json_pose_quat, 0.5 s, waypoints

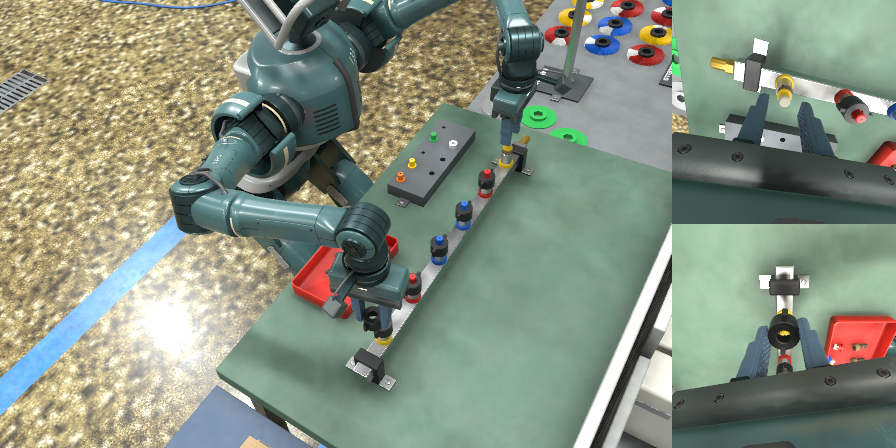R 485 -441 154, 0 0 -100, -97 -22 0, 31. L 486 84 136, 0 0 -100, 1 -100 0, 34. Base. Camera 820 -873 986, -44 50 -74, 82 56 -11
{"right": {"position": [0.485, -0.441, 0.154], "rotation": [0.001, 0.782, -0.623, 0.000], "gripper": 0.031}, "left": {"position": [0.486, 0.084, 0.136], "rotation": [0.002, -1.000, -0.007, 0.001], "gripper": 0.034}, "base": [0.000, 0.000, 0.000]}

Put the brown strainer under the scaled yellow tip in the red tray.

{"right": {"gripper": 0.000}, "left": {"position": [0.485, 0.084, 0.102]}}
